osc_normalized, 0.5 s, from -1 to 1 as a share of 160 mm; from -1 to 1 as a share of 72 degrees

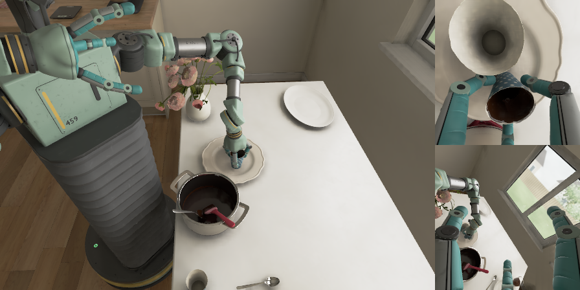R 326 57 672, 22 95 -22, 96 -17 21, 142, tips 0 -82 147, 71 41 147, -71 41 147. L 366 414 54, 8 10 -99, 44 89 12, 52, tips 0 34 146, 29 -16 146, -30 -17 147. Camera 784 -181 919, -45 51 -73, 75 67 0

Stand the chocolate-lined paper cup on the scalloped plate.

[0.000, 0.000, 0.000, 0.000, 0.000, 0.000, -1.00, 0.000, 0.000, 0.000, 0.000, 0.000, 0.000, 0.000, 0.000, 0.000, -0.023, -0.021, 0.127, 0.000, 0.000, 0.000, -0.34, 0.000, 0.118, 0.007, 0.115, -0.069, 0.001, -0.101, -0.064, 0.001]
